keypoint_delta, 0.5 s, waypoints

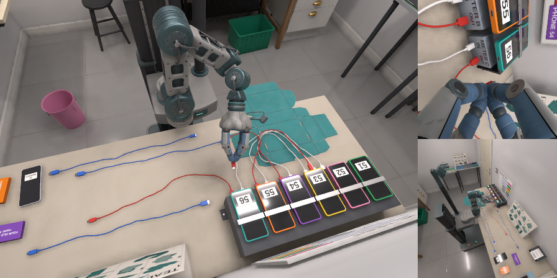R 103 699 338, -2 64 -77, -71 -55 -44, 0, tips 0 -9 158, 9 0 158, 0 9 158, -9 0 159. Base. Camera 1668, 2 86 50, 100 -2 0

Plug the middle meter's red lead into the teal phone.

R476527454546500510552500503t500530478i458500463m500458464r544500461 B500500500
